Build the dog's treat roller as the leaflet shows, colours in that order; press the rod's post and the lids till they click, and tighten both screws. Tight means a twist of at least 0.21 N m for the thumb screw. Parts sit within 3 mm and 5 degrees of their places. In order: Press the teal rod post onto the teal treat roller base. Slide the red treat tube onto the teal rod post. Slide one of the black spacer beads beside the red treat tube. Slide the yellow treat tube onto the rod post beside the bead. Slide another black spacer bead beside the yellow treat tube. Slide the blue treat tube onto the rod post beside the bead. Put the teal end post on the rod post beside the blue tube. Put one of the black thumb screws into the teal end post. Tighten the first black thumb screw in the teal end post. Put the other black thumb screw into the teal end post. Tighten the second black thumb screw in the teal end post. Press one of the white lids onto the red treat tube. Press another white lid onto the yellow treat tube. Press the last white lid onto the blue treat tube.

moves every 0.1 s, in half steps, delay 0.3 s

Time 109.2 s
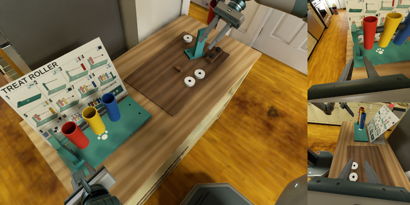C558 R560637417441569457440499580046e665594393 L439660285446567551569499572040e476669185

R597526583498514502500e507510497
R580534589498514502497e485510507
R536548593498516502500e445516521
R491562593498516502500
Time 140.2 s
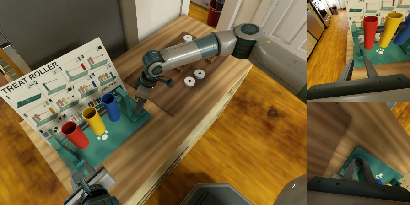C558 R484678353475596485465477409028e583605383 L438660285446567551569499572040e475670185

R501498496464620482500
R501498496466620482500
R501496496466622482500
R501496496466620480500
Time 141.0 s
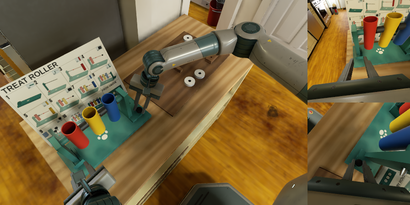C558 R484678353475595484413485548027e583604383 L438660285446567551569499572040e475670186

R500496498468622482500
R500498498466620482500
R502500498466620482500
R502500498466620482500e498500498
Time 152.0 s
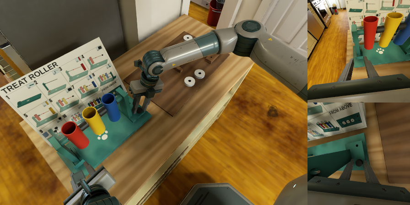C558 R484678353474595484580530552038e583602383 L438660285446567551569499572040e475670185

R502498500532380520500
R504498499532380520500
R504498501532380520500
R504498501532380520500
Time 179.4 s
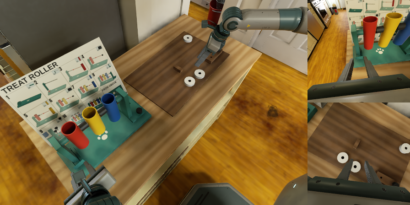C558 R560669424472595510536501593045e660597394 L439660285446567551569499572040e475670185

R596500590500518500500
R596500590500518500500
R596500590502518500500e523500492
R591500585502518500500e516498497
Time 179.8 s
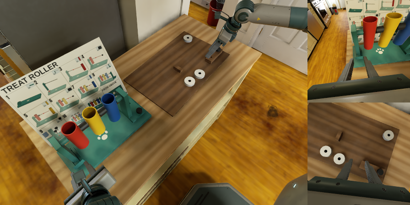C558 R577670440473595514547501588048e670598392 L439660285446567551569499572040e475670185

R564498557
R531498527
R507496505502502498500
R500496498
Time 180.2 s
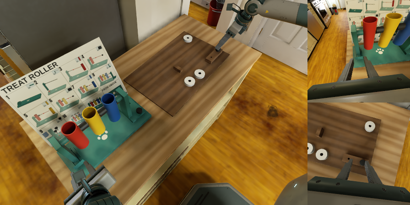C558 R593670456474595516556501583048e675599390 L439660285446567551569500572040e475669185

hold
hold
hold
R499496496
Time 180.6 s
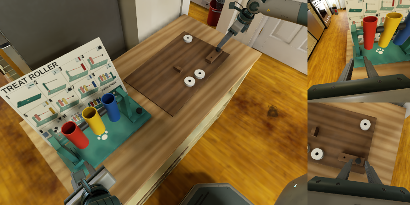C558 R596670458475595517557500582048e675599389 L438660285446567551569500572040e475669185

hold
hold
R499496496
hold
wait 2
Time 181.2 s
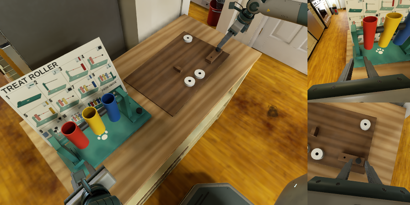C558 R595670458475595517557500582048e675599390 L439660285446567551569500572040e475669185

R498516498500500500495
R496534499500500500490
R494546499
R494544501
R494532501
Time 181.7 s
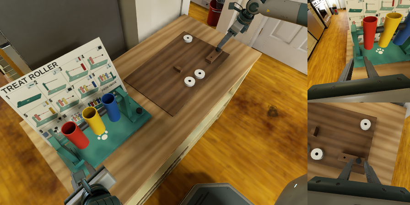C558 R595672458475595517558500582038e675599390 L439660285446567551569500572040e475669185

R496522499
R498510498
hold
hold
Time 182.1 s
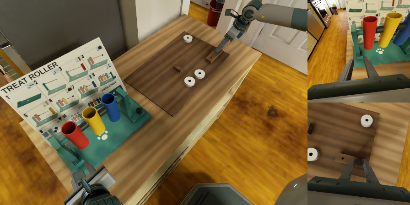C558 R594679459476596517558500582038e673601390 L439660285446567551569500572040e475669185

hold
R501496496500500502461
hold
hold
R500498498
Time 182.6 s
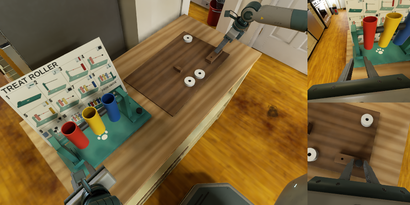C558 R594681459475595517557500582038e673602390 L439660285446567551569500572040e475669185

hold
hold
hold
R499476496
R497454494
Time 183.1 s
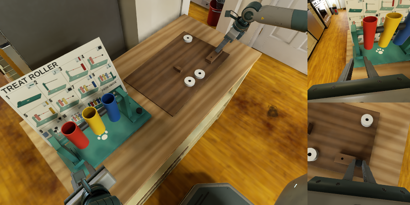C558 R594681459475595517557501582026e673602390 L439660285446567551569500572040e475669185

R481432485500494500500
R460428469500484500500
R431446446500472500500e471480510 Le498500502
R407472430500464500500
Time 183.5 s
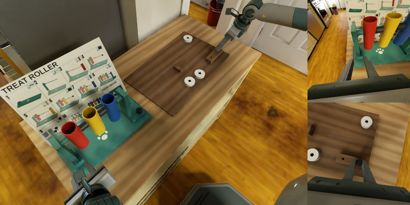C558 R593675458475595517557500582026e674600390 L439660285446567551569500572040e475669185

R396492422500460498500
R393500418500458500500
R393500416500456500500
R393500416498456500500
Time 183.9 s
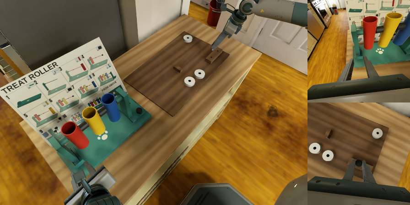C558 R581668449472595513543500591026e670598391 L439660285446567551569500573040e475669185

R391498417498456500500e422498517 Le498500502
R391498417498456502500e415498516
R393498418500456502500e415498512
R395500416500456500500
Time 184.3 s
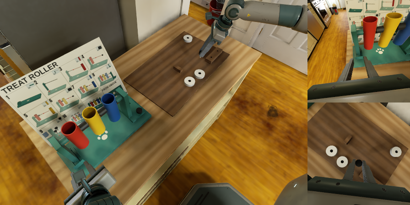C558 R559669433470595503513501599026e656598395 L439660285446567551569500573040e475669185

R395500418500458500500
R393498418498458500500
R393498418498458502500
R395498418500456502500
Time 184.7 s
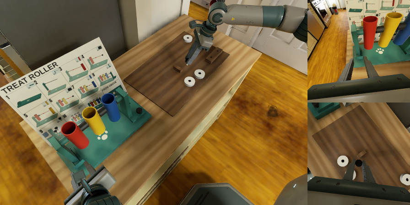C558 R540669419470595495486501599026e641598397 L438660285446567551569500573040e475669185

R395500418500456502500e388504491
R397500418500456502500
R395500418500458502500
R397500418500458500500
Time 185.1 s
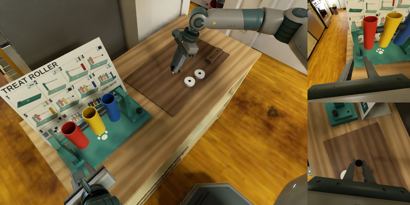C558 R523669406472595488463501593026e628599397 L438660285446567551569500573040e475669185

R397500420500458500500
R397498420500458502500
R395498420500458502500
R397500420502456502500
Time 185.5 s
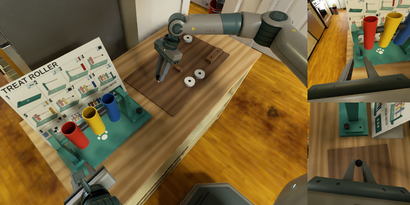C558 R504670392476595480440502580026e607600393 L438660285446567551569500573040e475669185

R397500420502456502500
R404500424502460502500
R435498447500472500500
R470498473
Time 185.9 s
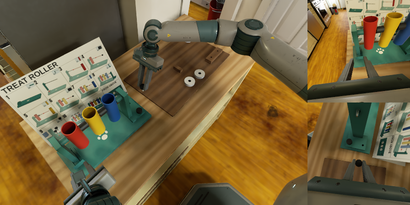C558 R485670378482595474420501561026e585602384 L438660285446567551569500573040e475669185

hold
R506498501500500502500
hold
hold
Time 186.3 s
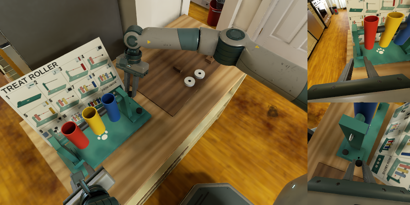C558 R474670369487595472412502547026e567603372 L438660284447567551569499573040e475669185

R496500489
R492504477
R489506472
R491510475
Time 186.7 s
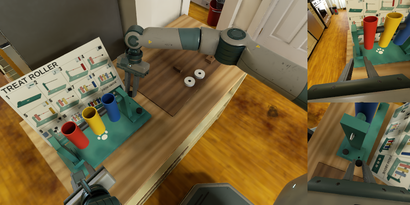C558 R474670369486595472412501547026e568603373 L438660285446567551569499572040e475669185

R495512483
R500514490
hold
R504502499
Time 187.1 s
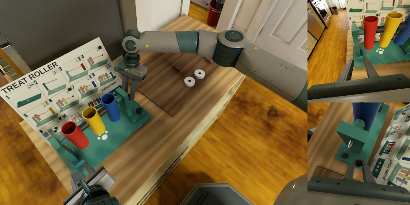C558 R471672365486595472412501547026e565604371 L438660285446567551569499572040e475669185

hold
hold
hold
hold
R504498501
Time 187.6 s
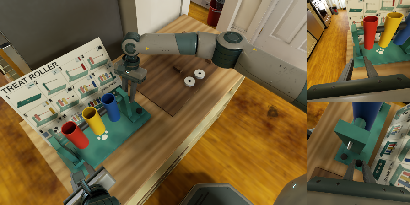C558 R471673364486595472412501547026e565605371 L438660285446567551569499572040e475669185

R506498501
hold
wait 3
R502500500502500500500
R502504500
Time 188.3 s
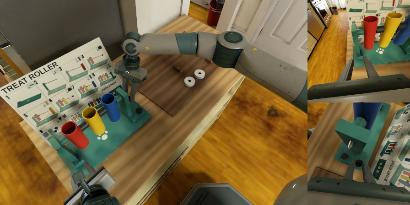C558 R472673365486595472412501547026e566605371 L438660285446567551569499572040e475669185

R502506500
R504508499
R504510499
R504510499
R504510499
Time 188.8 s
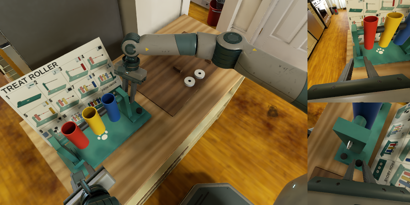C558 R471675365487595473412501547026e565605371 L438660285446567551569499572040e475669185

R504510499
R504512499
R504510499
R504506499
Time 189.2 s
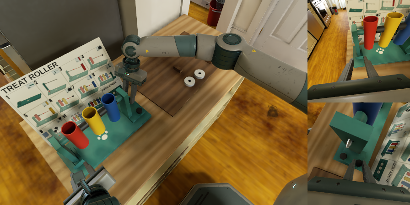C558 R472677365486595473412501547026e565606370 L438660285446567551569499572040e475669185

hold
hold
R502498500
hold
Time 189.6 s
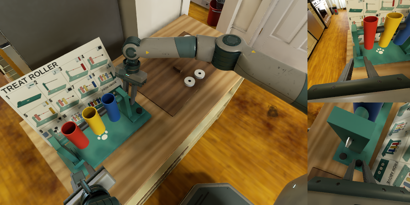C558 R472678365486595473412501547026e565607370 L438660285446567552569499572040e475669185

hold
hold
R504498499
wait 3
R504500499500500502506
R504502499502508500500
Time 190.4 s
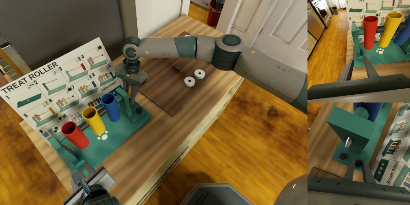C558 R472678365487595473412501547026e565607370 L438660285447567551569499572040e475669185

R504502499496542491500
R504502499490582478500
R504502499484608468500
R504500499481618465500
R504500499479620465500
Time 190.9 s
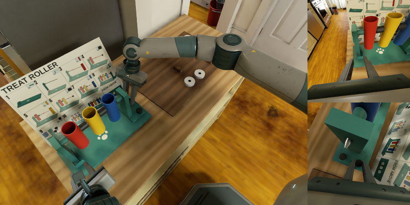C558 R472678365485596474416502554026e566607371 L438660285446567552569499572040e475669185

R504498499480620467500
R504498499480620467500
R504496499480620467500
R504496499480620467500
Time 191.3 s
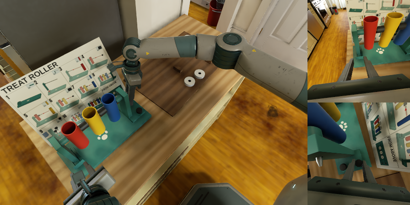C558 R472679365486596475472520594028e566606371 L438660285446567551569499572040e475670185

R502496500480620469500
R502496500482620469500
R502496500482620467500
R502496500482620467500
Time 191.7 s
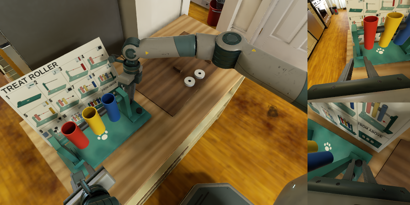C558 R472679364487596474555529578027e565604370 L438660285446567551569499572040e475669185

R502496500483620466500e488482492
R502496500483620466500
R504496499483620466500
R504496499482620467500
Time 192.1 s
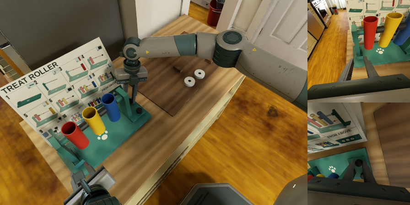C558 R472679364486595472597519516027e565602371 L438660285446567552569499572040e475669185

R502496500482620467500
R504496499481620465500
R504498499482612467511
R504496499485578476500
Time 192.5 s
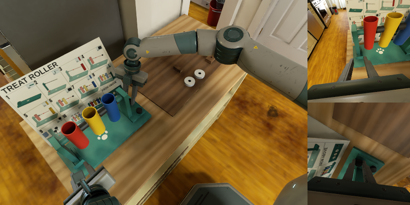C558 R472679364485595473583498444027e566599371 L438660285446567552569499572040e475669185

R504494499492532489500
R504496499503470507500
R504496501512422522500
R506498501516392530500
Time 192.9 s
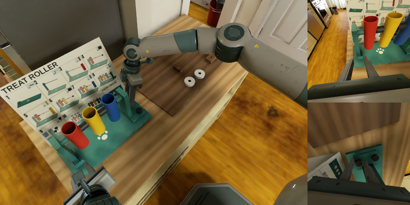C558 R471679364485595474538481409038e565597370 L438660285446567551569499572040e475669185

R506498499518382531500
R504498499518380533500
R502498500518380533500
R504498499518380533500
